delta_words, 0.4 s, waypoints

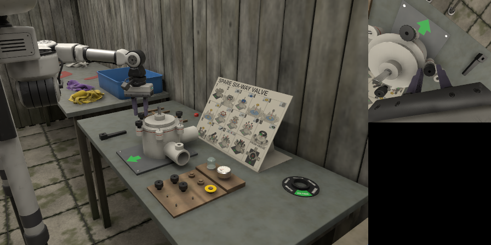R -193 382 1103, 1 100 0, -98 1 21, 34. Base. Camera 1310, -1 37 93, 100 3 0

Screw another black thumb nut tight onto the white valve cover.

R right 0 ccw 53 close 18 B500500500
